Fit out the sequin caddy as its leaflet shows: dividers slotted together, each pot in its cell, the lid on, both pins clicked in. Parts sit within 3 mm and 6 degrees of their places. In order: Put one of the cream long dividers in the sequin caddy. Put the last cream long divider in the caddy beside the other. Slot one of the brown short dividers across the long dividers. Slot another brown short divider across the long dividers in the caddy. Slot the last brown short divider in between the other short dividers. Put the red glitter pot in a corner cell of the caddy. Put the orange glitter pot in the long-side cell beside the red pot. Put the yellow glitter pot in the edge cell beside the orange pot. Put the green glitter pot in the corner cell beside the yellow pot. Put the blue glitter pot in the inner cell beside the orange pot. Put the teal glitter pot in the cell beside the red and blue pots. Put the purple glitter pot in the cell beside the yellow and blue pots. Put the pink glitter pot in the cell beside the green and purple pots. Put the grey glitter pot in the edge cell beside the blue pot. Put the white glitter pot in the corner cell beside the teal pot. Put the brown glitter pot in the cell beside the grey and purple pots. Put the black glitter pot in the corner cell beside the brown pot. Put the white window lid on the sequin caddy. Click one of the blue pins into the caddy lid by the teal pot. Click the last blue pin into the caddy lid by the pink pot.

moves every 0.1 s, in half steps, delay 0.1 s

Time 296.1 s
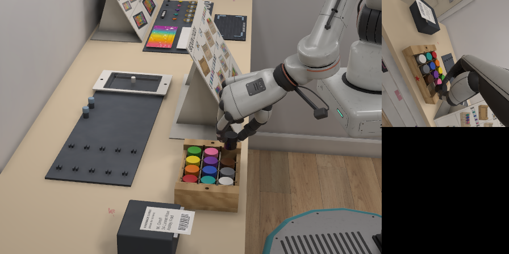C529 R532690579482588543405495471013t522542676i522589678m509564589r485560580l469559573e616561629

R500500502
hold
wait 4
R498504502t501509498i501491497r500501499
R498510502t501507499i501493498
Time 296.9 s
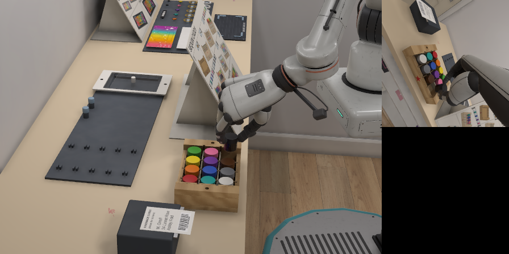C529 R532691579483589543404496471013t522542676i522589678m509564589r485560580l469559573e615562629

R498522500502498500500t501506499i500495499
R500532500t501505499i500496499m500500501r500500501
R500540502500500500500m500499502r500500502l501499502
R500540504t500504499m500499504r500499503
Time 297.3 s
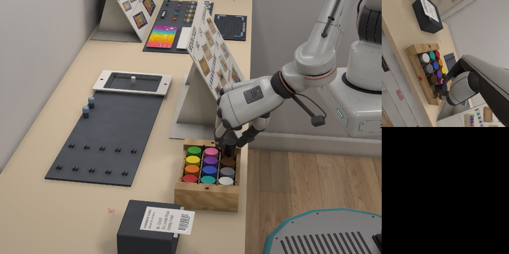C529 R531695579483588544405496470014t522542676i522589678m509564589r486561580l469559572e613563626

R500528502i500496499m500499504r500499503l501499503
R502514502t500503499m500500504r500499503
R502504502m500500503l501499502
Rt502503500m500500503r500499502l501499502
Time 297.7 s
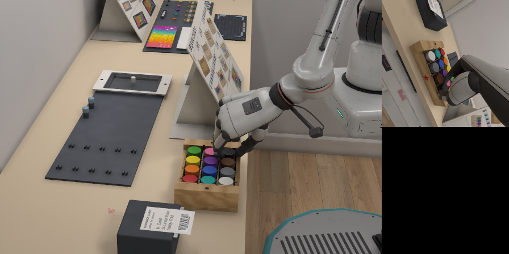C529 R531701579483588544405496470013t520542676i522590678m509562594r486559584l469558576e611566622

hold
Rm500500502
Ri501496499r500500501l500500501
hold
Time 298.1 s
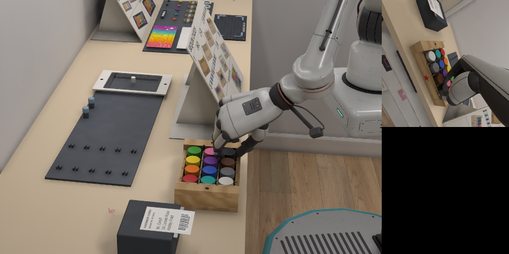C529 R531701579483588543405496470013t520542676i521590678m509562596r486558586l470557578e611566622

R502500504m500500501
hold
R502498504
hold
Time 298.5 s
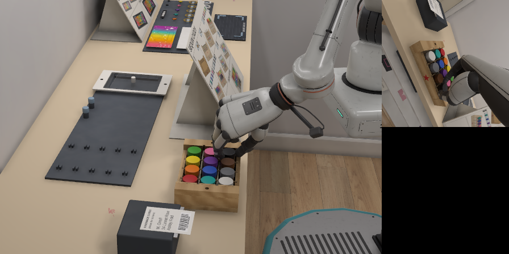C529 R531701579483588543405496470013t520542676i522590678m509562597r486559587l469557578e611566622

hold
hold
Rt501501500i500498500
Rt500499500i500499500
Ri500501500
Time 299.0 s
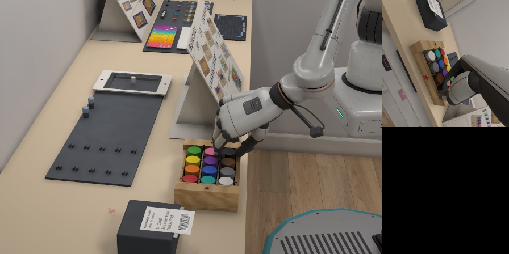C529 R531701579483588543405496470013t521542676i522590678m509562597r486559587l469557578e611565622

Rt500498500i500501500
Rt500497500i500502500
hold
R500498502i500502500m500500501r500500501l500500501
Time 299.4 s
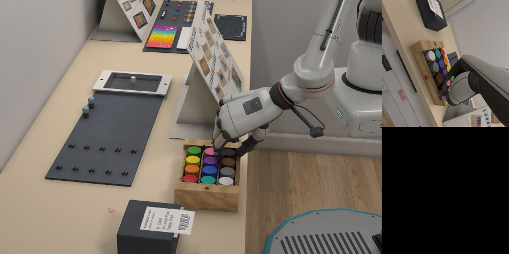C529 R531701579483588543405496470015t521540676i522592678m509562598r486559587l469557578e611565622

Rm500500503r500500503l500500502
Ri499501500m500499505r500498504l500500502
Rr500498504l500500502
R500494502m499500503r500500503l500500502
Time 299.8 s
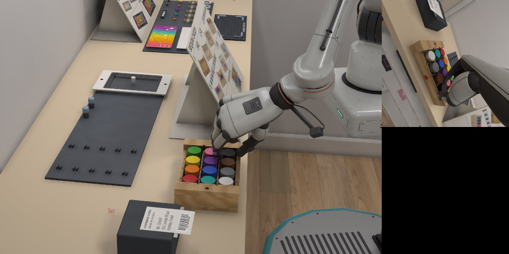C529 R531701579483588543405496470018t521538676i522594678m509561602r486557590l469557580e611565622

R500486502t501500500m499501503r500500502l501500502
R502478502r500500502
R502474502l501499501
R500478502l500499501
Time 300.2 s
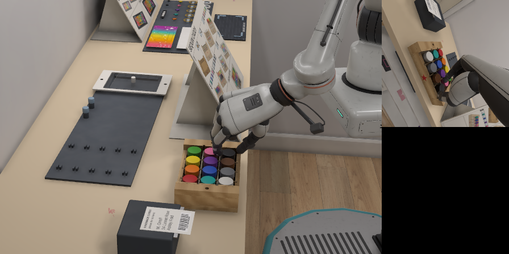C529 R531698579483589543405496470018t521538676i522594679m509561605r486557593l470557583e612565624

R500490502l500499501
Rl501499501
Rl501500501
Ri500500499
R502490502t500497500i501503499
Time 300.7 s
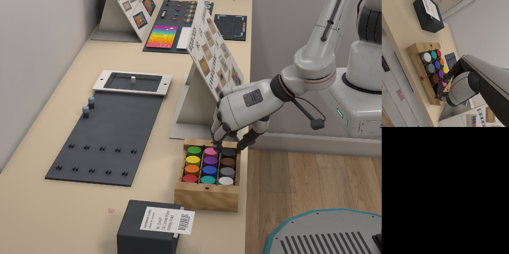C529 R531696579483588543405496470018t521538676i522594678m509562605r486557594l470555584e613564625

R500476502m499500501
R500466502
R500464502
R502470502
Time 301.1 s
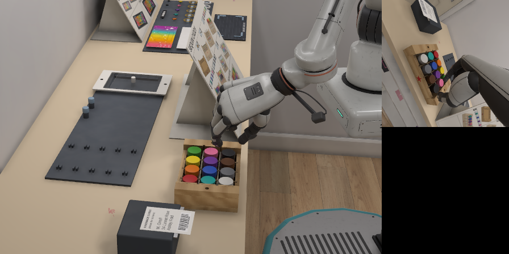C529 R531691579483588543405496470022t521536676i523597678m508562606r486557594l470556584e614562628

R502480502
R500488502
hold
hold
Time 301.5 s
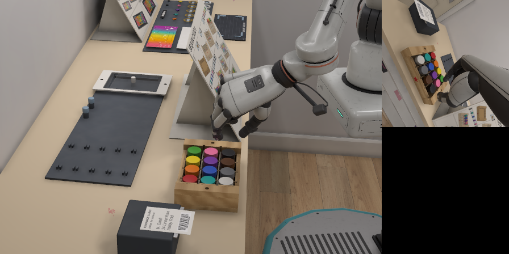C529 R531687579483588543405496470022t521535676i523597678m508562606r486557594l470556584e616561630

hold
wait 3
R488492510498498498500
R471486519496494496500
R445476532494490492500
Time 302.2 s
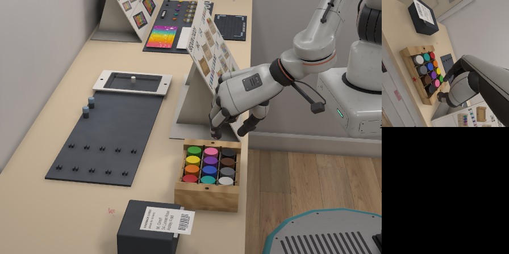C529 R529687580483589542405497469022t521535676i523597678m508562606r486557594l470556584e616561631

R426468543492488488500
R414462551489486486500
R410460552489486486500i499501500
R412460549491486486500
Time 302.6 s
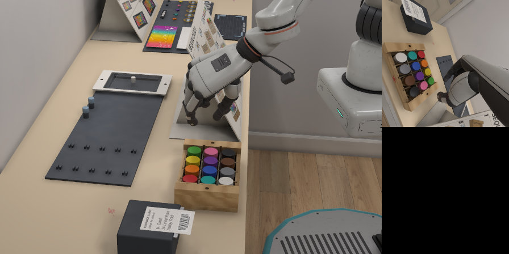C529 R513681589489593536408504460022t521535676i523597678m508562606r486557594l470556584e614559638

R416462547492488488500
R418464547492488488500
R424466545492488488500
R426470547494488490500
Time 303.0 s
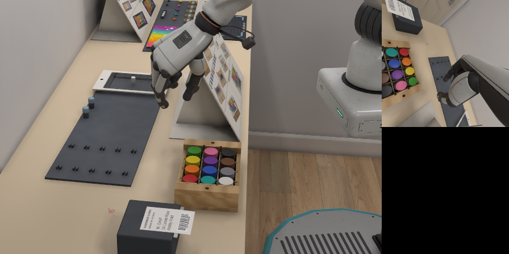C529 R496674598496595530413512451023t521535676i522598678m508562606r486557594l470556584e607560642

R428476557492490490500
R437488571490492490500
R453504588486492493500
R470518599484494495500
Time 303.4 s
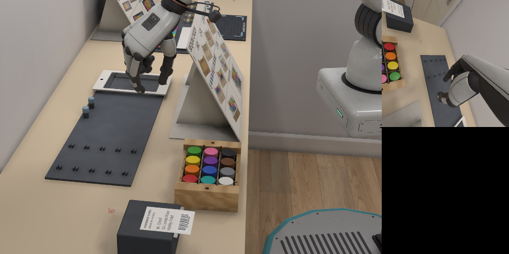C529 R481670610502597523418515444023t521535676i522598678m508562606r486557594l470556584e597564645

R478526607484498497500
R482530609484498497500
R482532609482496497500
R480532609482496497500
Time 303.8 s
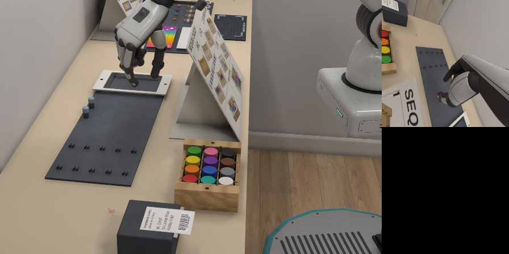C529 R476676632505599511421511440023t521535676i522598678m508562606r486557594l470556584e591566654

R480530607484498495500
R480530609484498495500
R480532607484496495500i500500501
R480532607484496495500
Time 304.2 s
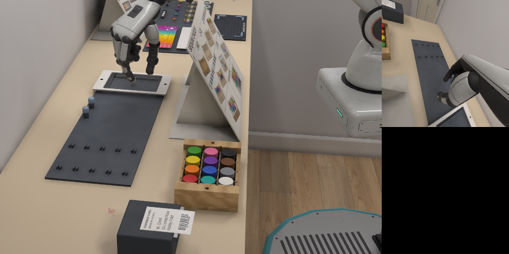C529 R471683655508600498423505437023t521535676i522598678m508562606r486557594l470556584e582572665

R482530605484496495500
R482532607484496495500
R480532607484496495500
R480532603486496495500
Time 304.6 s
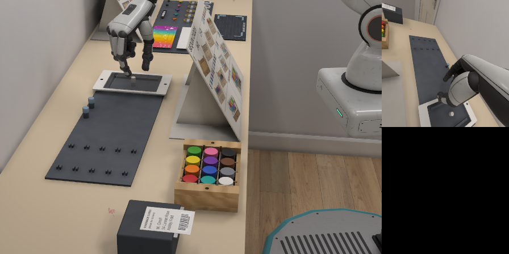C529 R467690677513598486425500434023t521535676i523598679m508561606r486557594l470556584e571585679

R482532595486496495500
R487528579488496494500
R494518548
R497508520498500498500
